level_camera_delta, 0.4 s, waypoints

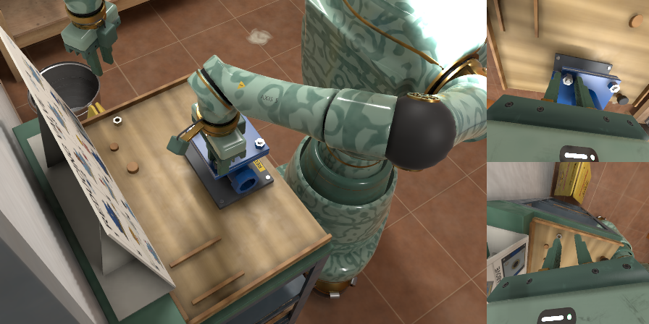R -254 752 704, 0 100 1, 45 -1 89, 27. L -12 768 486, 0 100 0, -50 0 87, 27. Base. Camera 898, 4 84 53, 100 -4 0

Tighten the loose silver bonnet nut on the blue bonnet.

R500500500 L500500500500457500473 B500500500
